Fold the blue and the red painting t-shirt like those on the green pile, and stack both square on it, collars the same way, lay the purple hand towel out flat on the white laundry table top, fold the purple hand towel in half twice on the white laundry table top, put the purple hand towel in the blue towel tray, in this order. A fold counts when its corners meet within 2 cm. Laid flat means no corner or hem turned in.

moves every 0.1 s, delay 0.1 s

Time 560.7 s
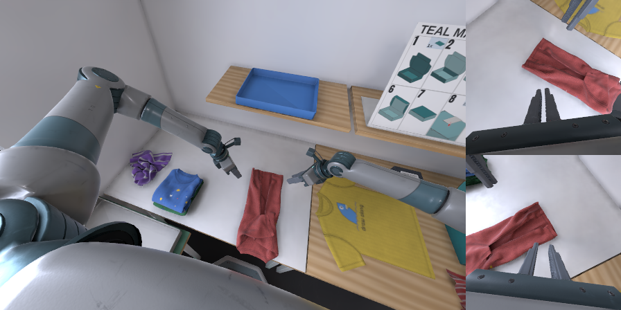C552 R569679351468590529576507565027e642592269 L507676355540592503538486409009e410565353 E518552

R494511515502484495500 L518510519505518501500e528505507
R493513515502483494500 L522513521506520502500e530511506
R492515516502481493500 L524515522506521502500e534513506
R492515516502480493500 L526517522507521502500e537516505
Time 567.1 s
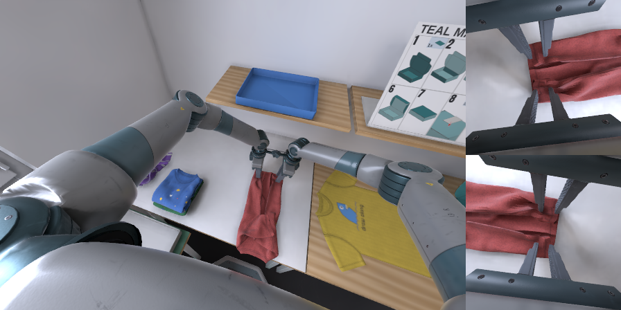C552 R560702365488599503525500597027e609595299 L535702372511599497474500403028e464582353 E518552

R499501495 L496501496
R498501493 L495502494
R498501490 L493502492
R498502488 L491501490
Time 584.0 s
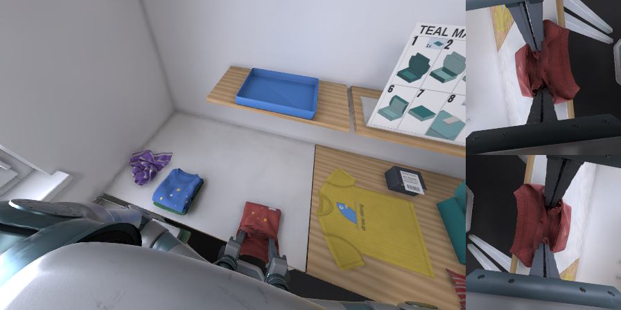C552 R541700288511561579518421559003e615641229 L512700297534562571481578441002e416647291 E518552

R500500500
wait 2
R500496500 L500496499
R500492499 L499492498e501499503
R500488499 L499488497e501499503
R499485498 L499485497e501499502
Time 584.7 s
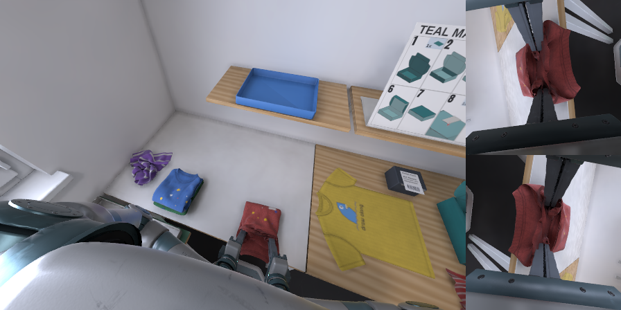C552 R541699288511561578518421559003e616641229 L512699297535562571481578441002e416647291 E518552

R499481498 L499481497501499499500e500500501
R499477498 L499477497
R499472499499500500500 L499472498500499499500
R500469500e504496506 L500469499499499500500
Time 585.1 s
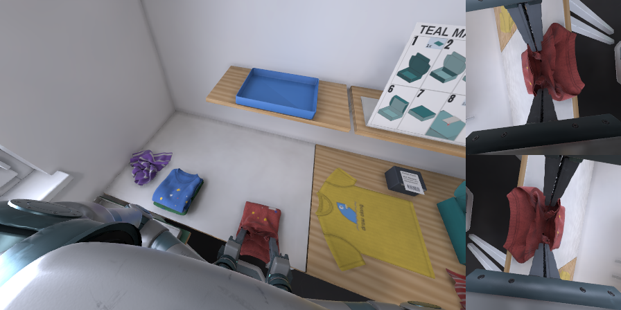C552 R541692288511561578518421559003e617641229 L512692296535561571482579441002e416647291 E518552

R501465503498500501500e505495510 L500466502498499501500
R501464505497500501500 L501463504497499501500e503500501
R502462507496500501500 L502462507497500501500e499503492
R502462509496499501500 L502462509497500501500e496506482
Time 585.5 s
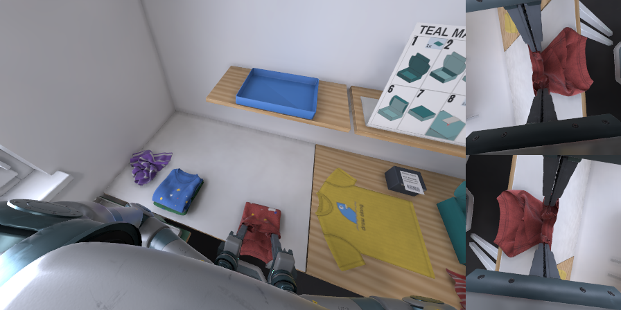C552 R541681289510564576519423561003e618639231 L512681297533564569482577438002e416647292 E518552

R503464509497499501500 L502464510497499501500e498507479
R503467510497500501500 L502466510497499501500e502507480
R502473510497500501500 L502471509497499501500e505507482
R501482508 L502476509498500501500e506507484
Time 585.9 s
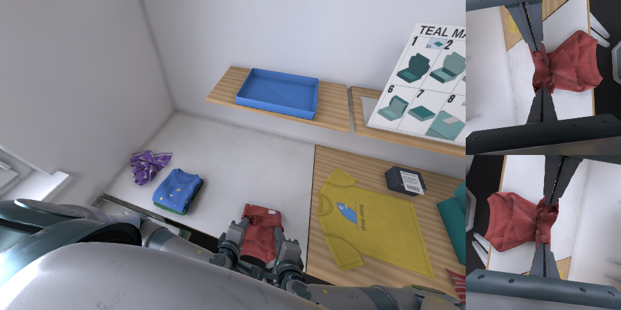C552 R542670292509567574519426565003e619638237 L513669301532567567481574435002e416649286 E518552

L501484506e504506489
hold
L500496500
hold
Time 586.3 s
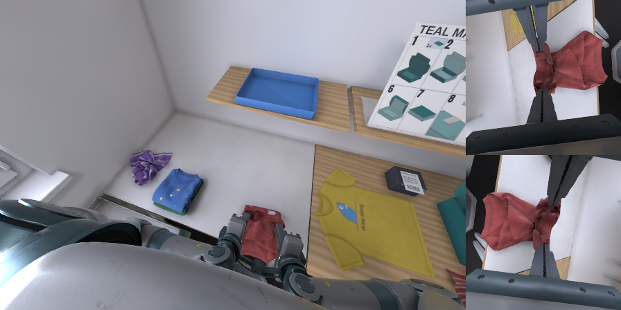C552 R542666294509568573520427566003e619637240 L513664303532568566480572434002e418651282 E518552

hold
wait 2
R498504493 L498506494e492502486
R496508487501501499500e494508480 L496513488501501499500e485502474
R495512482502501499500e491513467 L495518482e480501471
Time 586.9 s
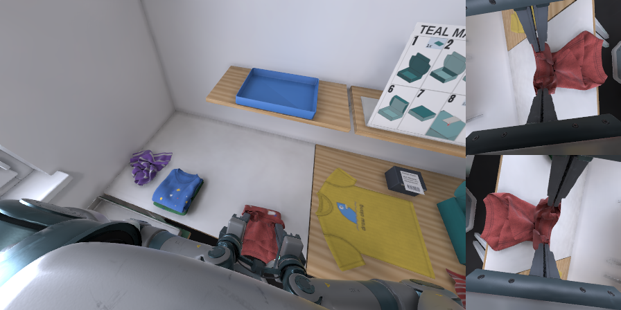C552 R542667293509568573520427566003e619637239 L513665302532568566480572434002e417651281 E518552

R494512481502502499500e490514461 L495518481502501499500
R496509486e493509471 L496513486502501499500
hold
hold
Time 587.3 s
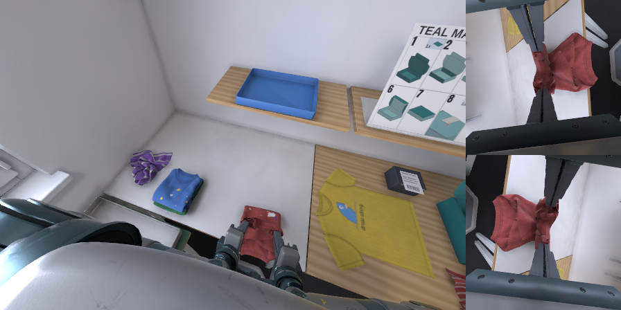C552 R541671288511567574520426564003e616641229 L512671297533567567481574436002e412651273 E518552

hold
L500499499
hold
hold
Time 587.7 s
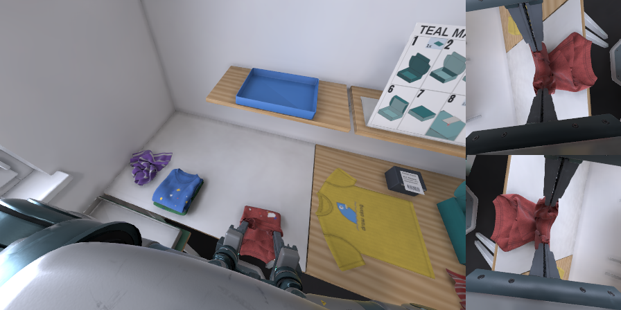C552 R541671288511567574520426564003e616641227 L512671297533567567480574436002e411651273 E518552

hold
L500499499
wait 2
R499501497501500500500 L499502497
R498504495502500499500 L498505495501500500500
R497508492503500499500 L497509492503500499500
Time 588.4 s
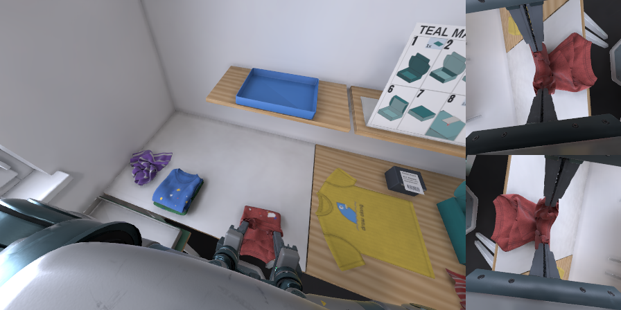C552 R541671288511567574520426564003e616641227 L512671297534566567481574436002e411651272 E518552

R497511490504500499500 L497511490504500499500
R496515488506499498500 L496515488505500498500
R496519487507499498500 L496518487506501498500
R496523486508499498500 L495523486508500498500
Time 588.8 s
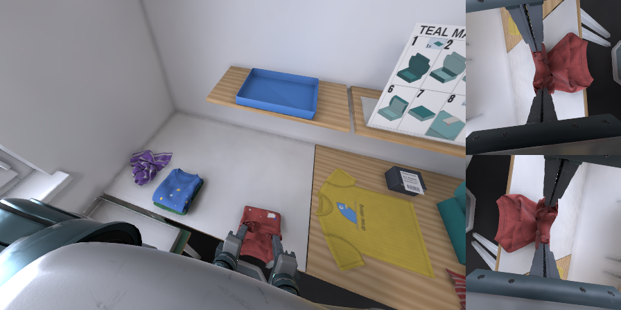C552 R540675285511563577519423561003e615642223 L511675294534563569481577439002e409651270 E518552

R496526485508500498500e496503486 L495526485509500497500
R496528485509500497500 L496528485509500497500
R496528486509500497500 L496529486509501497500
R496527488509499497500 L497527488509501497500e498500492
